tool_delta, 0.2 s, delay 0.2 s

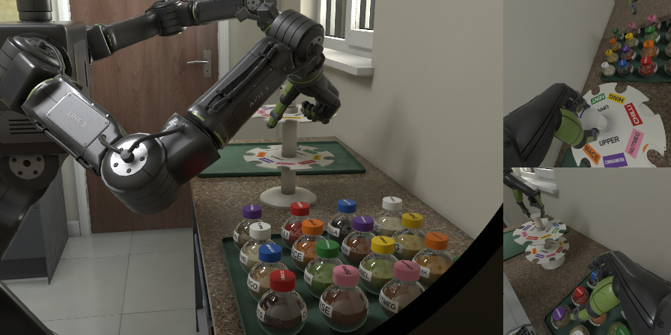R 80 194 945, -33 82 47, 83 1 56, 59, tips 15 -4 125, 15 97 125, 6 44 74, -10 40 66, -21 39 59. L 99 183 1313, 1 100 0, -80 1 60, 24, tips 15 -19 124, 16 -71 125, 6 -44 63, -10 -42 57, -22 -41 51. Base. Camera 489, 0 29 96, 100 0 0

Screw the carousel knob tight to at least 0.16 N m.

R499500500500500500501t500500500i500500500m500500500r500500500l501500499 L501499502500500587485t502472492i503528491m500499499r500500500l501501501 B500500500
